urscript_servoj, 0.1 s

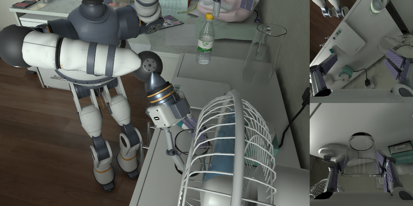R joints 139 10 67 82 -98 -54 65, 596 20 893, 62 16 -77, -25 97 0, 75. L joints 170 -23 -77 86 39 -104 -63, 336 352 1087, 0 0 -100, 0 100 0, 120. Torso joints 373. Camera 848 -236 1348, -65 39 -65, 52 86 0
servoj([2.4213, 0.1689, 1.1690, 1.4246, -1.7149, -0.9510, 1.1284]) # right
rq_move(96) # right
servoj([2.9606, -0.3987, -1.3409, 1.4923, 0.6847, -1.8215, -1.1024]) # left
rq_move(0) # left
set_torso([0.373])

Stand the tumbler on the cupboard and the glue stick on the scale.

servoj([2.3662, 0.1689, 1.1529, 1.4506, -1.7966, -0.9290, 1.1887]) # right
rq_move(124) # right
servoj([2.9582, -0.3999, -1.3397, 1.4951, 0.6849, -1.8194, -1.1025]) # left
